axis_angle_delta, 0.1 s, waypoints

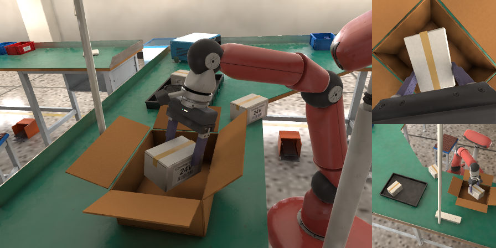R 177 488 117, 5 32 -95, 97 22 12, 79. Camera -290 742 475, 76 -44 -47, -53 -84 -7

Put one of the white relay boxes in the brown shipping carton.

position: -0.6 1.0 -1.2; rotation: -0.32 0.03 0.95 13.1; gripper: 6.2
